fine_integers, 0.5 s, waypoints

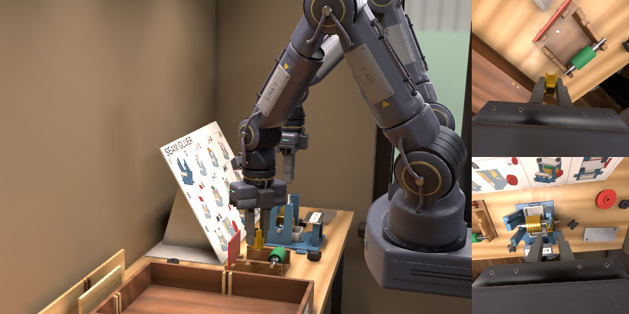R 392 -178 158, 1 0 -100, -1 -100 0, 27. L 394 157 105, 1 0 -100, -78 -63 -1, 20. Base. Camera 104 1397 552, 26 -94 -21, -96 -27 2
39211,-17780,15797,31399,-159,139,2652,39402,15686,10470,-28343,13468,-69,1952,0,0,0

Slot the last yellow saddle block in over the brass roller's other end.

36877,-24396,13641,30920,-7571,-1685,3552,39407,5723,15466,-30250,8237,80,46,-23,-12,-2
